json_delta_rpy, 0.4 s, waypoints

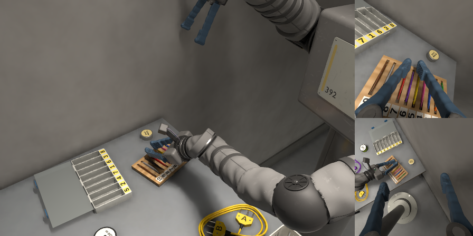R 291 -455 358, 50 -2 -87, -13 -99 -5, 124. L 489 -326 45, 37 -76 -54, -81 -55 22, 14. Camera 728 414 766, -32 -73 -61, -91 40 0

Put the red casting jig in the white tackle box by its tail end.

{"right": {"position": {"x": 0.0, "y": 0.2, "z": 0.1}, "rotation": {"roll": 0.1, "pitch": 0.0, "yaw": 0.0}}, "left": {"position": {"x": -5.8, "y": 6.8, "z": -11.2}, "rotation": {"roll": 0.0, "pitch": -0.1, "yaw": 0.2}}}
